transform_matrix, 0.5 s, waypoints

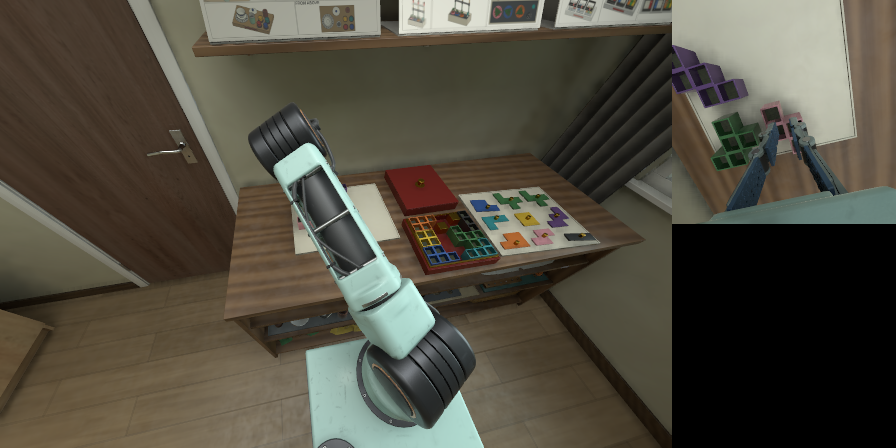R 625 98 94, 1 0 -100, -100 -1 -1, 22. Base. Camera -4 122 733, 63 -12 -77, -18 -98 0
matrix: 0.013 -1.000 0.011 0.625 -1.000 -0.013 0.002 0.098 -0.002 -0.011 -1.000 0.094; gripper: 0.022
base: 0.000 0.000 0.000

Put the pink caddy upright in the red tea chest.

matrix: 0.012 -1.000 0.011 0.625 -1.000 -0.012 0.004 0.098 -0.004 -0.011 -1.000 0.094
base: 0.000 0.018 0.000
